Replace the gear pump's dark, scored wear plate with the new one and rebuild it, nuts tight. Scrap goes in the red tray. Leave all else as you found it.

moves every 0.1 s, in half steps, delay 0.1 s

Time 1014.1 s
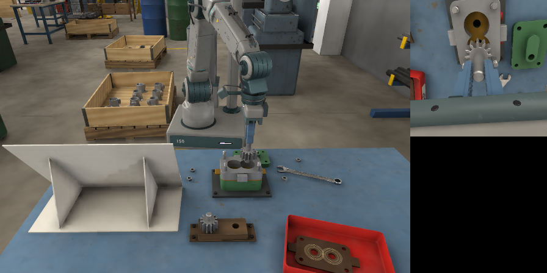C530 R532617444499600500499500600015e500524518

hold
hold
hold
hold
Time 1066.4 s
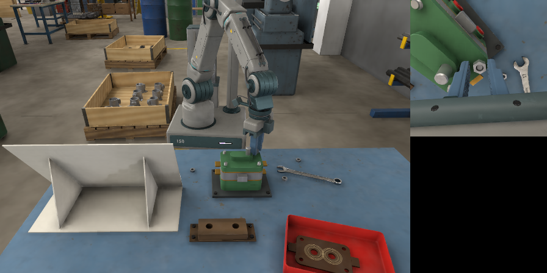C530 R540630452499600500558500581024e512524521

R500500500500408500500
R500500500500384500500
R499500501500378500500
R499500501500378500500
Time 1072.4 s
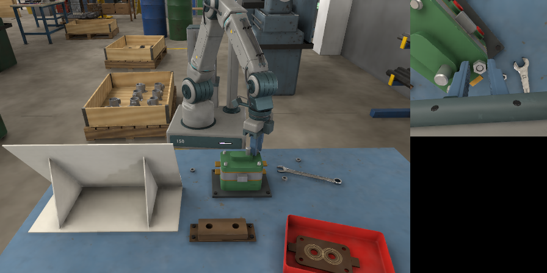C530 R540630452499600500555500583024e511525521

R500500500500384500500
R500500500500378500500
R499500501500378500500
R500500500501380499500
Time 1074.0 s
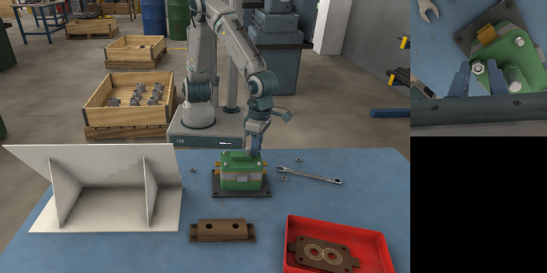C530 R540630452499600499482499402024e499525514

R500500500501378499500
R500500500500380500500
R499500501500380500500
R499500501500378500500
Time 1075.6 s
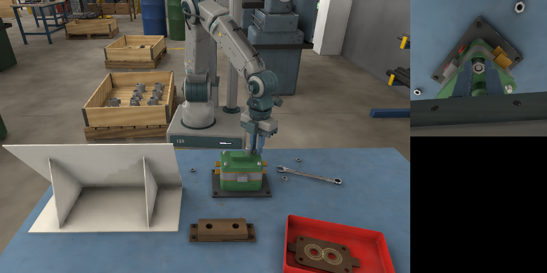C530 R540630452499600500555500416016e496525513

R499500499500620500500
R499500499500620500500
R499500499499622501500
R499500499499622501500
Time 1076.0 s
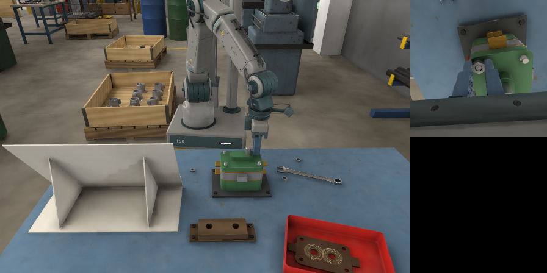C530 R540630452499600500461499408016e500525515

R499500499500620500500
R499500499500620500500
R499500499500622500500
R499500499499622501500
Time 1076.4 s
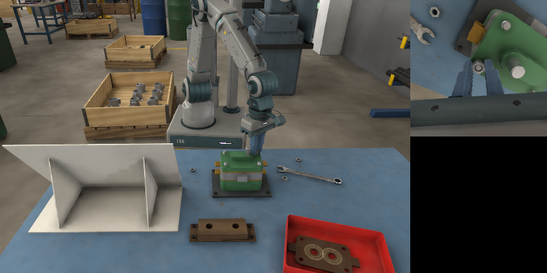C530 R540630452499600500404499471016e503524516

R499500499499622501500
R499500499500622500500
R499500499500620500500
R499500499499620501500
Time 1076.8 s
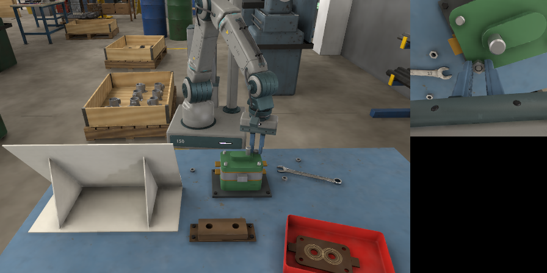C530 R540630452499600500411499545016e506524518

R499500499499622501500
R499500499499622501500
R499500499500620500500
R499500499499620501500
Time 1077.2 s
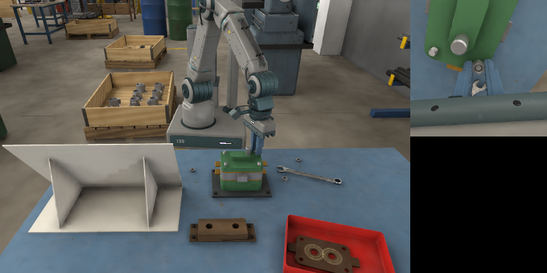C530 R540631452499600500477500597016e509524519

R499500499499622501500
R499500499499614501500
R499500499499572501500
R499500499499528501500
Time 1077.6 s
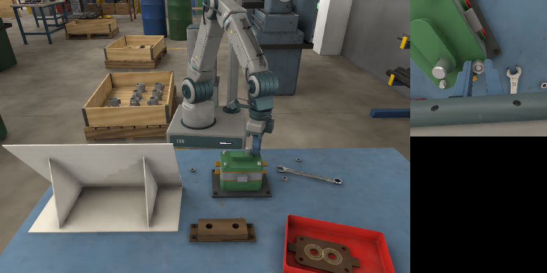C530 R540631452499600500555500583016e512525521

hold
hold
R499500499499498499510
R499500499499498499508
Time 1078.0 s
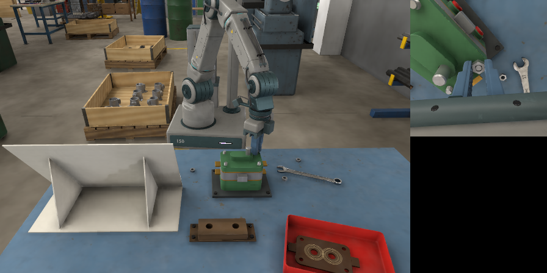C530 R540631452499600500560501580017e512525521

hold
hold
R500500500500492500500
R500500500500452500500
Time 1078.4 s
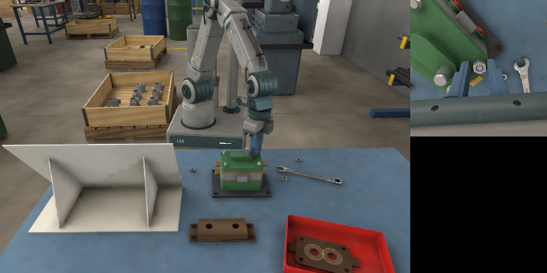C530 R540631452499600499559501581024e512524521

R500500500501408501500
R500500500501384501500
R500500500500380500500
R500500500500378500500
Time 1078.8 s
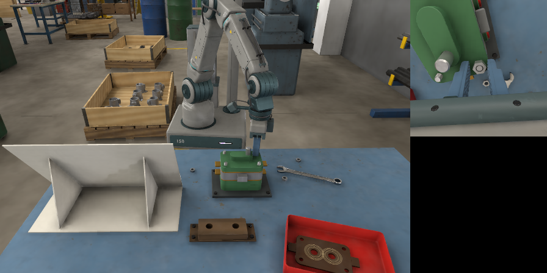C530 R540631452499600500498500600024e509524519

R499500501500378500500
R500500500500378500500
R500500500501380499500
R500500500500380500500
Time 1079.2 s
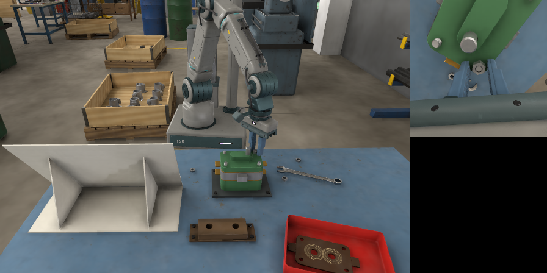C530 R540631452499600499416500554024e506524518

R500500500500378500500
R499500501501378501500
R497500500501380501500
R500500500500380500500
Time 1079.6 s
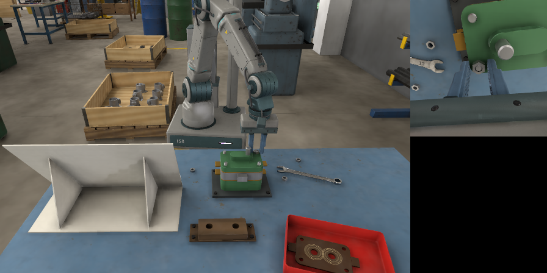C530 R540631452499600500402499481024e503525516

R500500500500378500500
R500500500500378500500
R500500500500378500500
R500498500500380500500
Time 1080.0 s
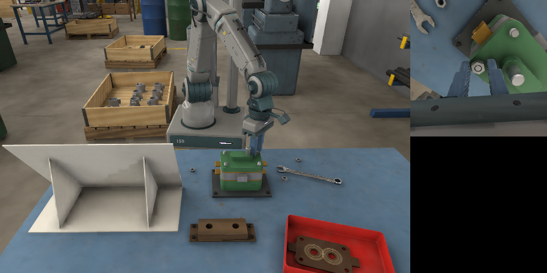C530 R540631452499600499452499412024e500525515

R500498500501380501500
R500500500501378501500
R499502501501378499500
R499500501501380499500
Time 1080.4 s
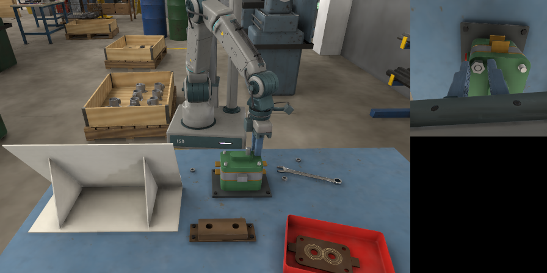C530 R540631452499600500536500407024e496525512

R500500500500380500500
R500500500500378500500
R500500500500386500476
R500500500500428500500
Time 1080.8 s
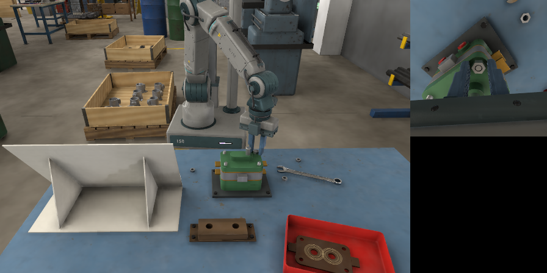C530 R540631452499600500594501467024e492527510

R499500501500472500500
hold
R500500500500508500500
R500500500500548500500
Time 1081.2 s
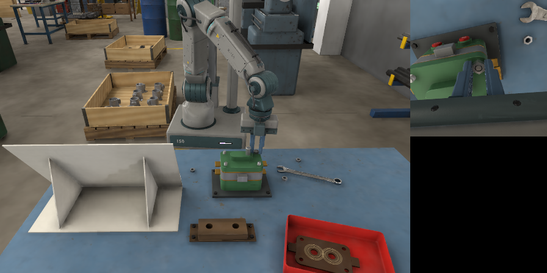C530 R540631452499600499599501488016e491527509

R500500500500594500500
R500500500500618500500
R500500500500620500500
R500500500500620500500
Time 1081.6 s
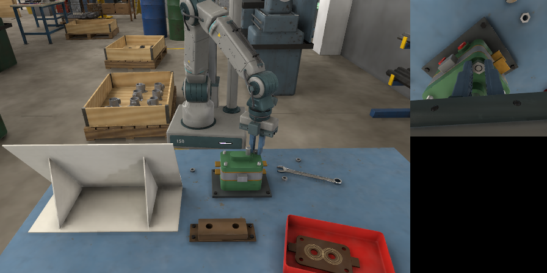C530 R540631452499600500571500430016e495526512

R500500500499622501500
R500500500499622501500
R499500499500620500500
R499500499500620500500
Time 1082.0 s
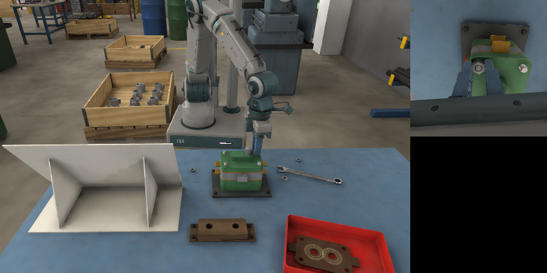C530 R540631452499600500492500400016e499525514

R499500499500622500500
R499500499500622500500
R499500499499622501500
R499500499499620501500
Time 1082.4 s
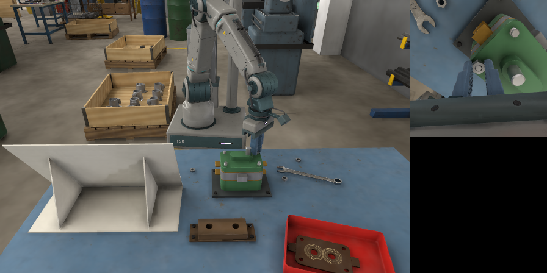C530 R540631452499600500413499451016e503525516

R499500499499620501500
R499500499499622501500
R499500499499622501500
R499500499499620501500
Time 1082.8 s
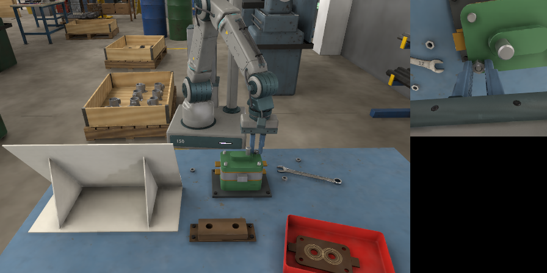C530 R540631452499600500403499525016e506524518

R499500499500620500500
R499500499500622500500
R499500499499622501500
R499500499499622501500
